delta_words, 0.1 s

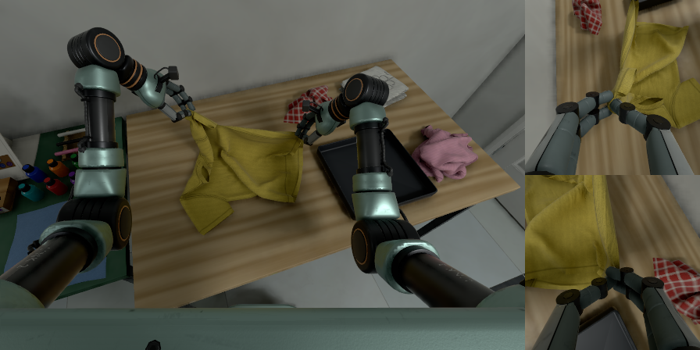R 116 558 498, -45 85 26, 13 -23 97, 0, tips 0 -2 142, 12 -1 143, -12 7 146. L -200 467 498, 45 85 25, 11 23 -97, 0, tips 0 5 142, 12 -7 145, -12 -7 145. Base. Head 0 57. Camera 1468, 0 84 54, 100 0 0

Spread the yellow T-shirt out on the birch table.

R down 12t500517489i500489494m500482490 L down 12t500480488i500517492m500516492
